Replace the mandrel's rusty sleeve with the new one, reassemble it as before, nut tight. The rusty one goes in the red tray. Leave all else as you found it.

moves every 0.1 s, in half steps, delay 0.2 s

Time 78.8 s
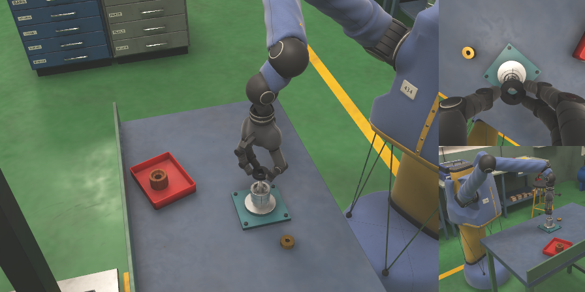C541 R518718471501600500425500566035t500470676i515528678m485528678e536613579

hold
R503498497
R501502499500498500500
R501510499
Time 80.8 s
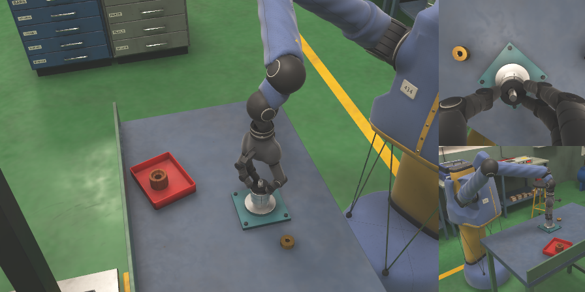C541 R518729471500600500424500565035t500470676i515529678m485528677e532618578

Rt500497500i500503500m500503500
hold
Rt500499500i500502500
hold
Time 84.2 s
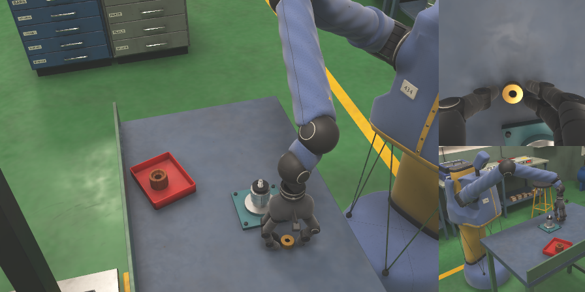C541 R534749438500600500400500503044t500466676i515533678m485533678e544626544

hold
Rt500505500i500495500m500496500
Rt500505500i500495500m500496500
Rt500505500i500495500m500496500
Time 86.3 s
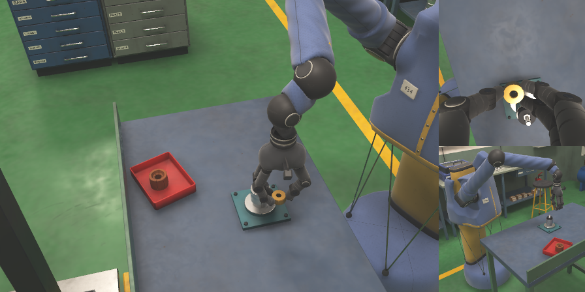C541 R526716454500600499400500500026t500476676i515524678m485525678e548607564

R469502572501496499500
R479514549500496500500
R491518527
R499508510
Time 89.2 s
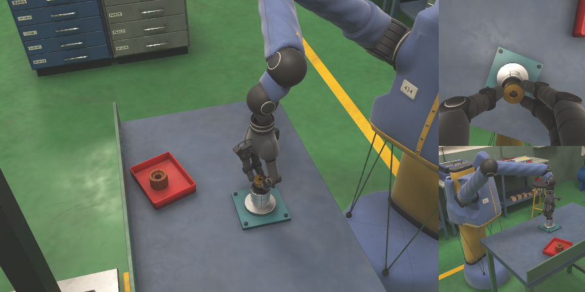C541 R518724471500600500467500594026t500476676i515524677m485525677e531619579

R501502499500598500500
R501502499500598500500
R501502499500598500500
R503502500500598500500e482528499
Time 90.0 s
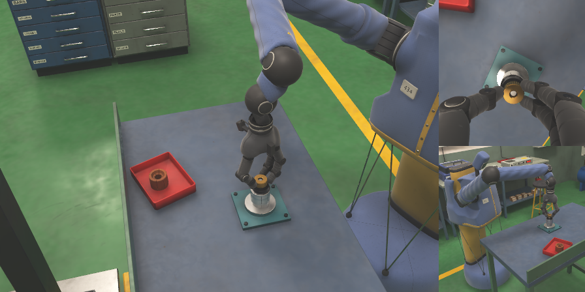C541 R517724471500600500591500542026t500476676i515524677m485525677e525628579

R504502498500586500500e497506497
R504502498500586500500e504494498
R504502498500588503500
R504502498500588503500
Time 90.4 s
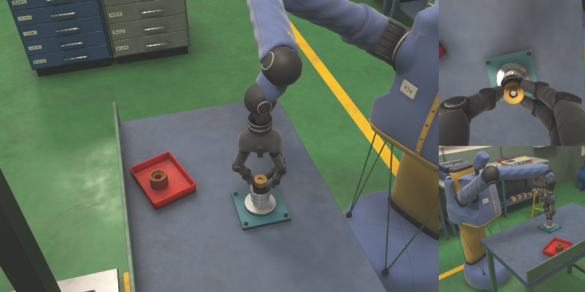C541 R517724471501600500598499478026t500476676i515524677m485524677e525627579

R504502498500586500500e499502499
R504502498500590500500e506492497
R506502497501596501500
R503500497501596501500e497506497
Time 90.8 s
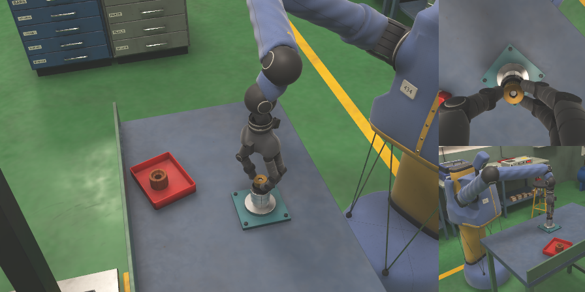C541 R517724472501600500563500422026t500475676i515523677m485524677e525628580

R503500497499590501500e504494498
R503502497500588503500
R503500497500588500500e493514496
R503500497500588500500e504494496
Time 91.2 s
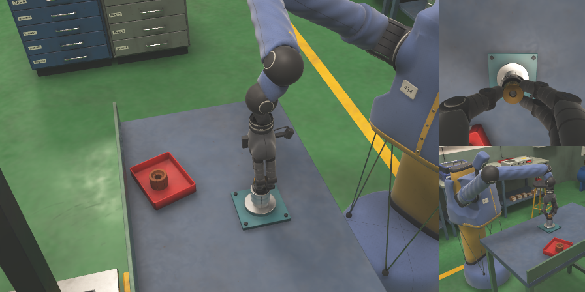C541 R518724472500600500499500400026t500475676i515523677m485524677e524628580

R503502497500588500500e503496497
R503500497501592501500
R503500497501594501500
R503500497500572500500e487520496
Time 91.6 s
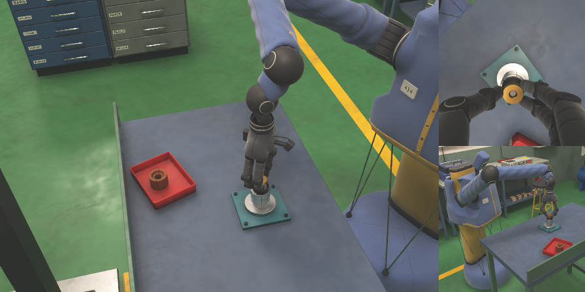C541 R518724472500600500437500422026t500475676i515523677m485524677e524628580

R503500497500534500500
hold
hold
R501500499500498500500t500521492i500485495m500484494e504496498
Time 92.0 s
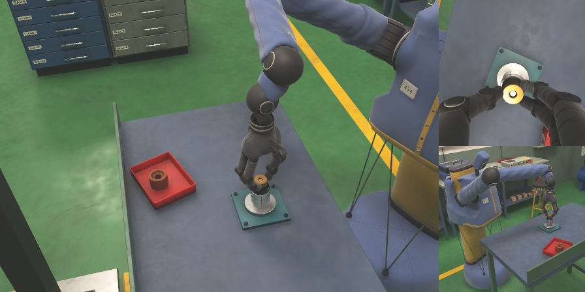C541 R518724471500600500415500447026t500475676i515523677m485524677e523630580

R501498499t500506498i500495499m500495499e508488497
R501498499500498500500t500499500i500501500m500501500
R503498500500490500500t500498500i500502500m500502500
R503498500500458500500t500498500i500504500m500504500
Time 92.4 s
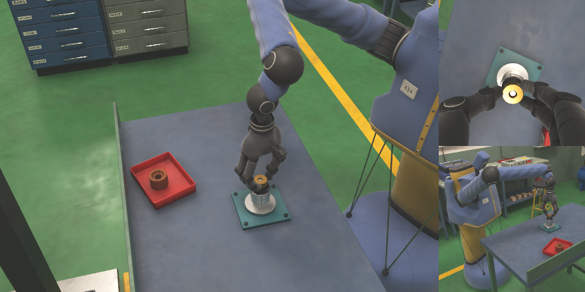C541 R518724471500600500416500446028t500473676i515523678m485524677e524628580

R503498500500422500500t500497500i500504500m500504500e511484497
R501498501500406500500
R501496501500404500500i500503500m500501500e517478497
R501496501500404500500t500499500m500501500
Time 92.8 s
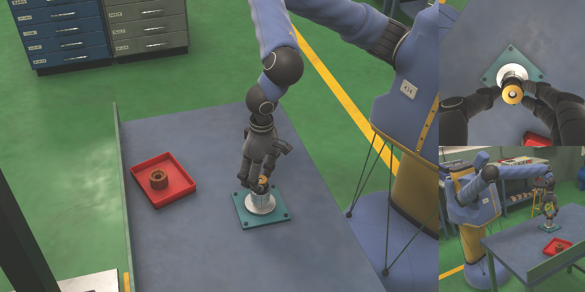C541 R518724471501600500452500412036t500470676i515528678m485529678e526625580

R501496499500404500500i500502500
R501498499500404500500t500499500e518478495
R500498500500404500500m500501500
R501496499499404501500e521474495
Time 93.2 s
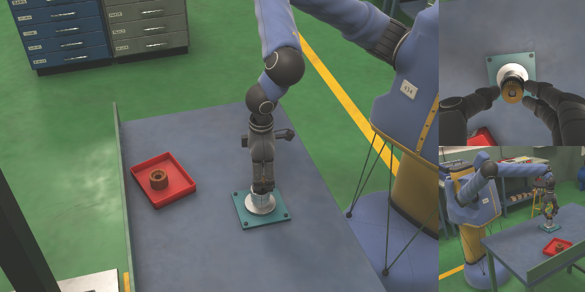C541 R517724472501600500523500403038t500469677i515530678m485530678e531620579

R501498499500404500500
R501496499500402500500e524476492
R501496499500400500500
R501496499500400500500e528474490
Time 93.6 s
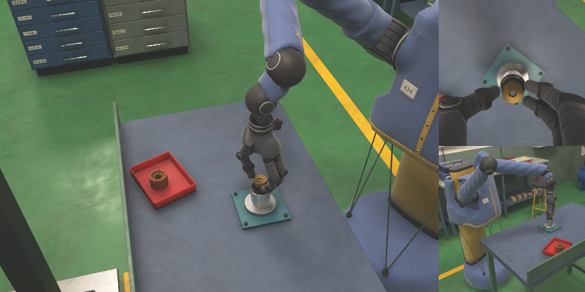C541 R517724471500600500583500444039t500468677i515530678m485530678e536613578

R503498497500400500500
R503498497500400500500e529474489
R503498497499400499500
R504496498499400499500e532474489
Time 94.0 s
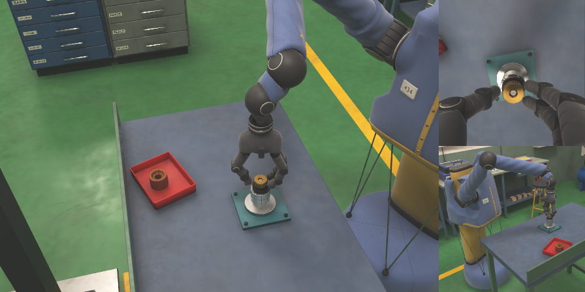C541 R517724471500600501598500518039t500468677i515530678m485530678e543607576

R503496500500398500500
R506496500499396501500
R504498498499394501500
R503498500500394500500e540474480
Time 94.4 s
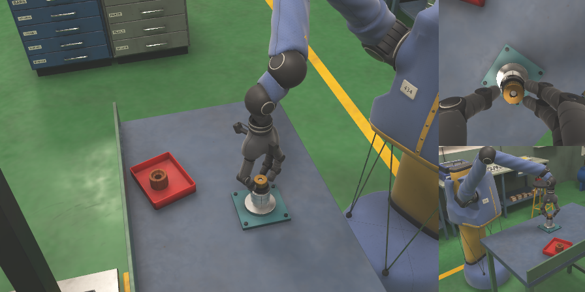C541 R517724470500600500557500582039t500468677i515530678m485530678e551600574

R504498498500394500500
R504496498499394499500
R504496501499398499500
R504496501500404500500e512494492
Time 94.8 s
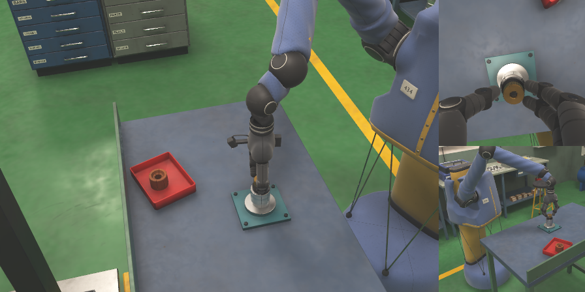C541 R518724470500600500480500598039t500468677i515530678m485530678e560594570

R504498501500408500500e494504497
R503498500500408500500e492506500
R504498501500408500500e496506499
R504498501500408500500e496504499
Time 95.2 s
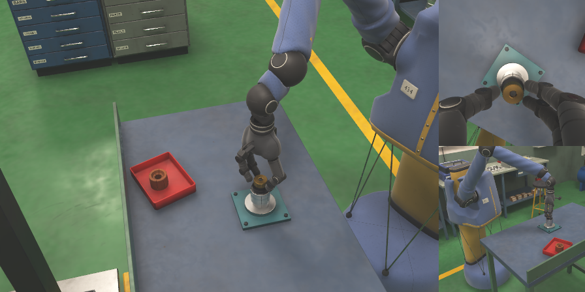C541 R518724471500600500420500560039t500468677i515530678m485530678e563593570

R504496501500408500500e494504497
R501496501500430500500
R503498500500466500500e496506496
hold
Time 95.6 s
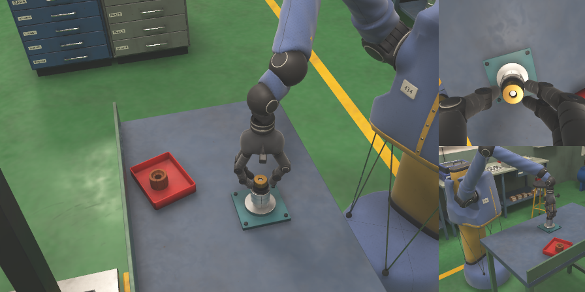C541 R518724471500600500400500500039t500468677i515530678m485530678e563592570

hold
hold
Rt500505500i500496500m500496500
R503498500500502500500e482512502
Rt500505500i500496500e473516505
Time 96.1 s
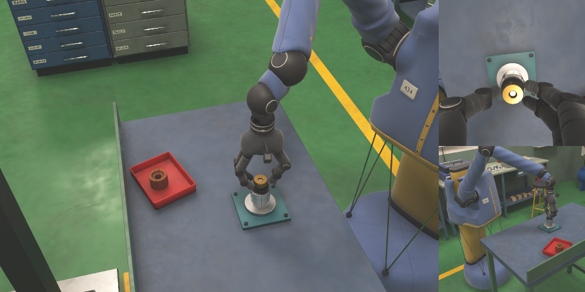C541 R518724471500600500400500496039t500468677i515530678m485530678e563593570

Rt500505500i500496500m500496500
R503496500500502500500t500500499i500496500m500496500e480514501
R503496500t500500499i500496500m500500501e478516504
R501498499500506500500t500507498i500496499m500496499e483514501
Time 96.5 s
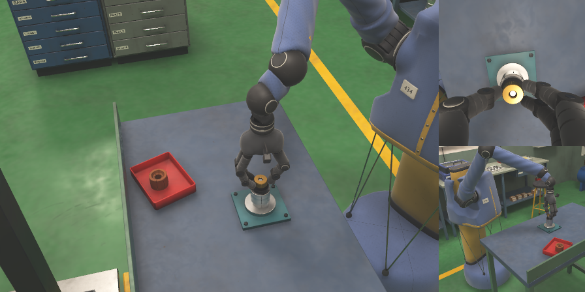C541 R518724471500600500400500497030t500473677i515526678m485526678e559595572

R504498498500518500500t500520494i500489496m500488496e486512498
R504498498501552501500t500524491i500485494m500484494
R503498497501586501500t500526489i500481493m500481493
R500496497500602500500t500528488i500479492m500479492
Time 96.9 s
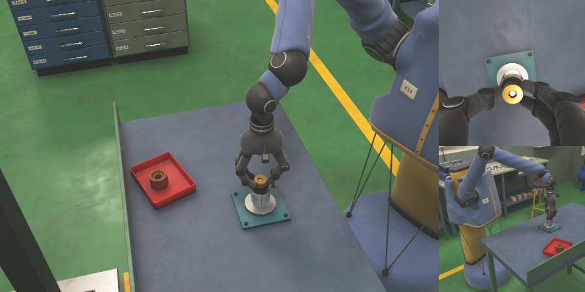C541 R518724471500600500400500509027t500474676i515524678m485525678e555597573

R500496497500604500500t500529487i500478491m500478492
R500496497500604500500
R500496497500606503500
R500496497501604501500e466532501
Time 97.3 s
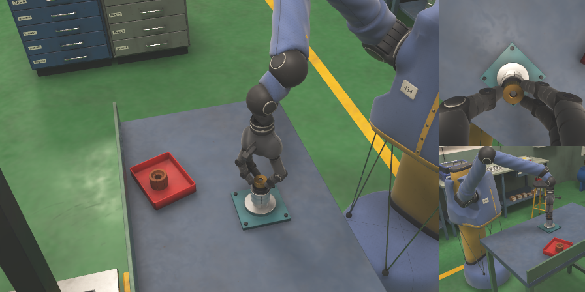C541 R518724471500600500434500575026t500475676i515524677m485524677e546604576

R501496499500602500500
R500496500500600500500
R500496500501600501500e472532501
R500496500501600501500
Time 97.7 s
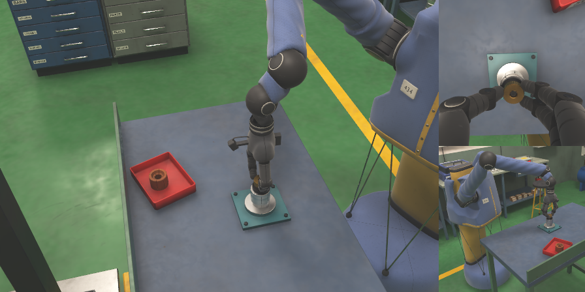C541 R518724470500600500507500600026t500476676i515524677m485524677e538611578

R503496500501600501500
R503496500500600500500e475532501
R503496500500600500500
R503496500501598501500
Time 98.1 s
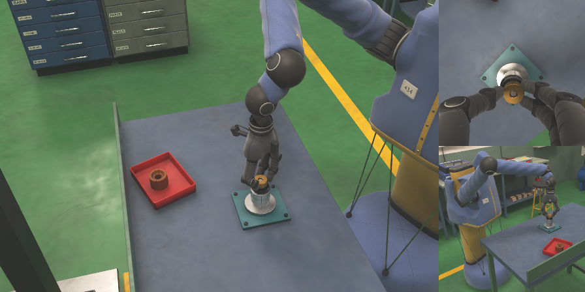C541 R517724471500600500574500567026t500476676i515524677m485524677e532617579

R503496500501598501500e479528497
R503496500500598500500
R503496500500596500500
R503496500501596501500e484526496
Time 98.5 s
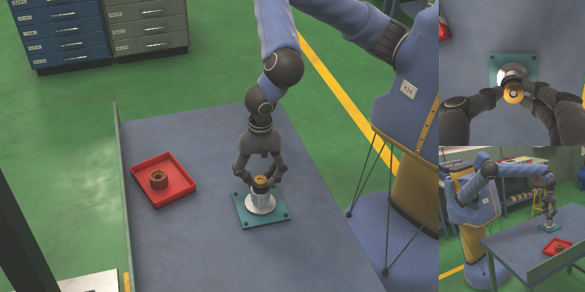C541 R517724471500600500600500498026t500476676i515524677m485524677e527624580

R504496498501596501500
R504496498500592500500e487522496
R504496498500588500500e496508499
R504496498501586501500e506494497
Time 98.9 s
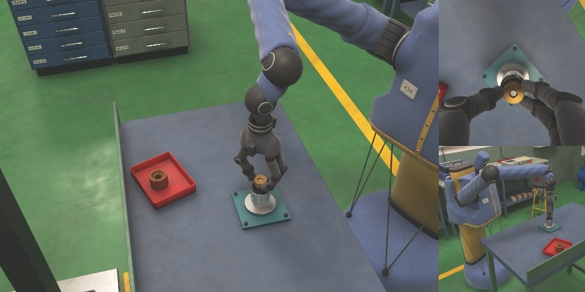C541 R517725472500600500573500432026t500476676i515524677m485524677e524629580

R506496497501584501500
R506496497500584500500e493512496
R504496498499586501500e499504499
R506496497499586501500e498504496
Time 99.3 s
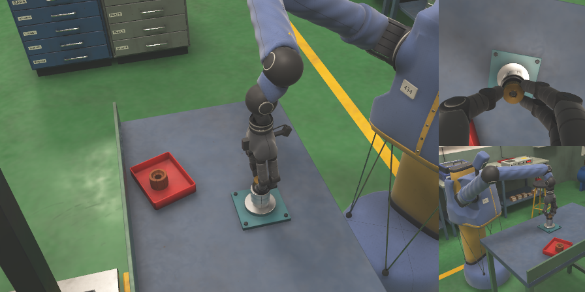C541 R517725472500600500517500401026t500475676i515524677m485524677e524629580

R504496496500584500500e507492495
R504496496500586500500e505494494
R504496496500590500500
R503496497500588500500e487522496
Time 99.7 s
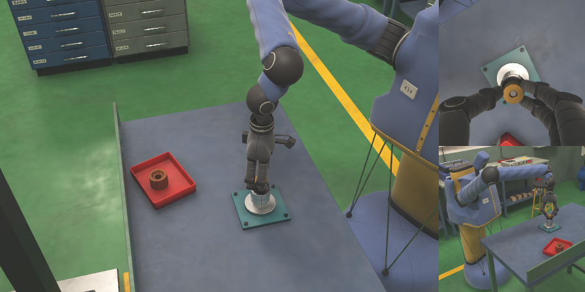C541 R518725472500600500453500412026t500475676i515524677m485524677e525628580

R503496497500558500500
R503496497500522500500
hold
hold
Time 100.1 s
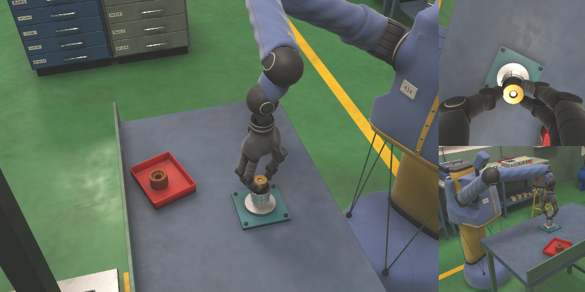C541 R518725472500600500415500447026t500475676i515524677m485524677e523630580

Rt500516494i500487496m500488496e506494497
Rt500502500i500499500m500499500
R503496497500496500500t500499500i500501500m500501500e506490497
R503496497500488500500t500498500i500503500m500503500
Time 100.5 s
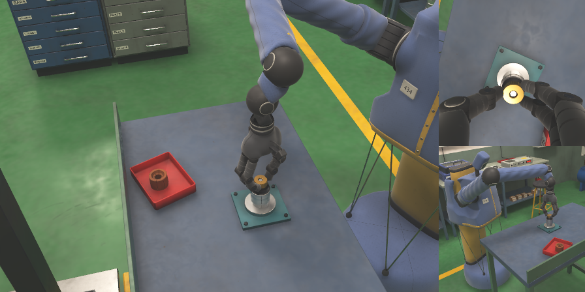C541 R518725472500600500415500447027t500475676i515524677m485524677e524629580

R503498500499456501500t500497500i500504500m500504500
R501498501500422500500t500498499e511486500
R501496501500406500500
R501496499500404500500t500499500e517480497
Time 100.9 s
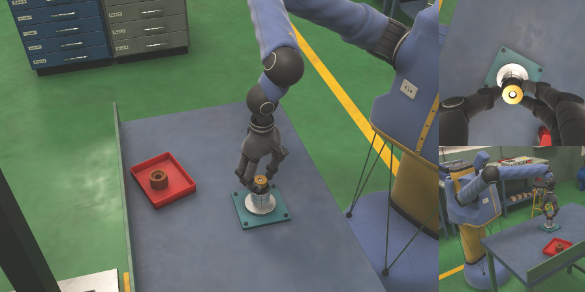C541 R518725471500600500430500429034t500471677i515528678m485528678e526626580

R501498501500404500500t500499500i500501500m500501500
R500498500500404500500t500499500e517478497
R500496500500404500500t500499500i500501500m500501500
R501496499500404500500e520476494
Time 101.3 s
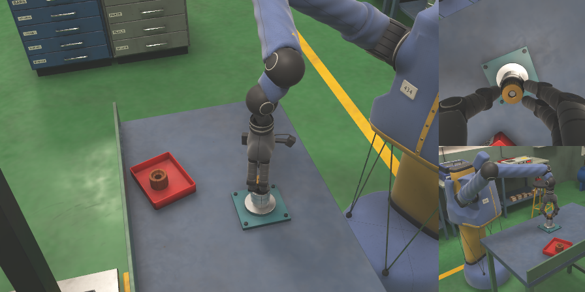C541 R518725471500600500496500400037t500470676i515529678m485529678e530621580

R501498499500404500500m500501500
R503498500500404500500t500499500e522476493
R501496499500402500500
R501496499500400500500e525474491
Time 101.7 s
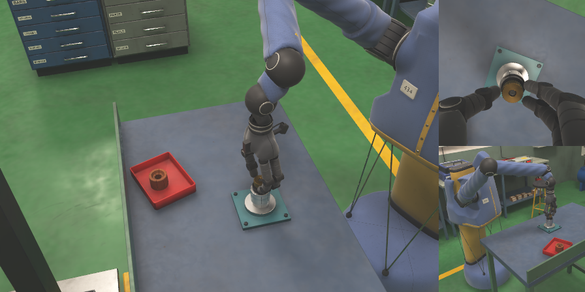C541 R517725471500600500564500423038t500469676i515530678m485530678e535615579

R501498499500400500500
R503498497500400500500e528474490
R503496497499398499500
R503496497499396499500e533472487
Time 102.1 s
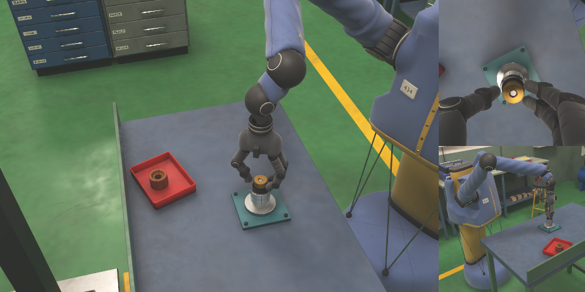C541 R517725471500600501599500489039t500468676i515530678m485530678e541608577

R504496498500396500500
R504496498499396501500
R504498498499396501500
R503498500500396500500e538476483
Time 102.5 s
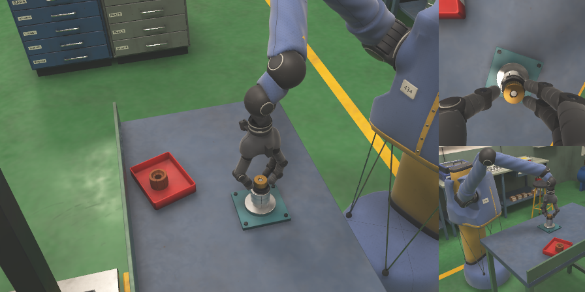C541 R517724471500600501578500563039t500468676i515530678m485530678e550601574

R504496498500394500500
R506496500499394499500
R506496500499396499500
R504498501500402500500e525488485
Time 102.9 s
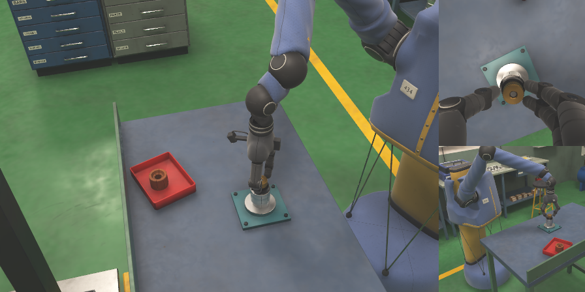C541 R518725470500600500508500600039t500468676i515530678m485530678e559595571

R503498500500406500500e509496490
R503498500500408500500e497504497
R504498501500408500500e494506500
R504496501500408500500e494504500
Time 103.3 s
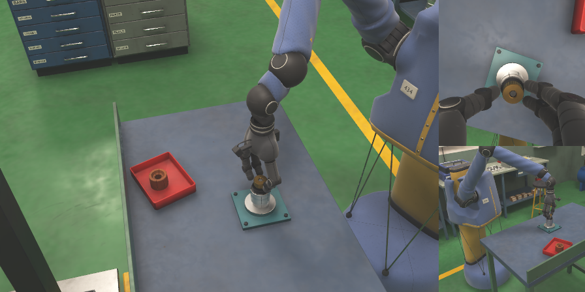C541 R518725471500600500438500579039t500468676i515530678m485530678e563593570

R503496500500408500500e494504497
R503498500500408500500e494504497
R504498501500430500500e494504497
R503496500500466500500
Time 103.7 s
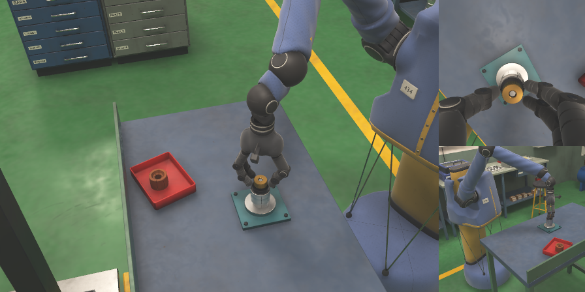C541 R518725471500600500402500520039t500468676i515530678m485530678e562593570

hold
R503498500
hold
Rt500504500i500496500m500495500
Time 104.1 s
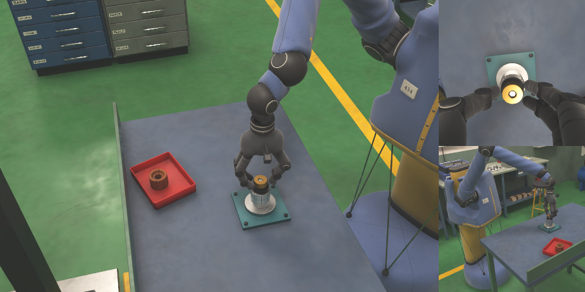C541 R518725471500600500400500496039t500468676i515530678m485530678e563593570

R503498500500502500500e485512502
Ri500496500e478516504
Rt500504500i500496500m500496500e479516502
R504496498500502500500t500499500i500496500m500496500e480514501
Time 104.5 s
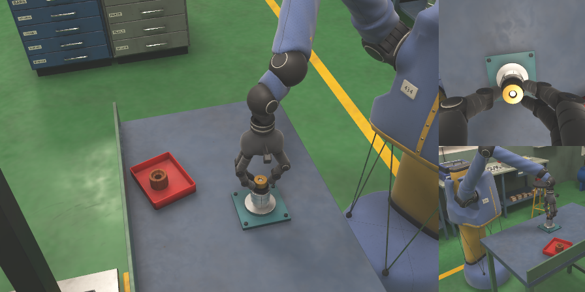C541 R518725471500600500400500497032t500471676i515527678m485526678e560594571

Ri500496500m500501500e480514501
R503498500500504500500t500505499i500496499m500496499
R503498500500510500500t500518495i500488496m500487496
R504498498500534500500t500527490i500481493m500479493
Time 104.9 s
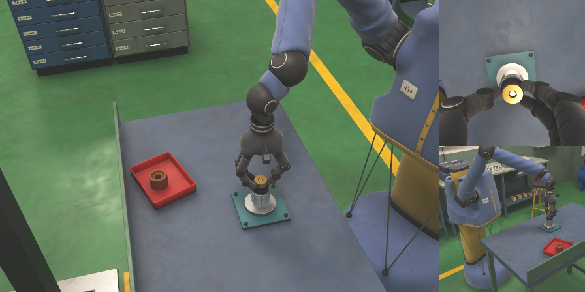C541 R518725471500600500400500499031t500471676i515524678m485525678e557596573

R503498497501570501500t500520492i500484494m500484494
R501496499501596501500t500522492i500482494m500481494
R501496499500604500500t500525490i500480493m500479493
R501498499500604500500t500528488i500477491m500477491
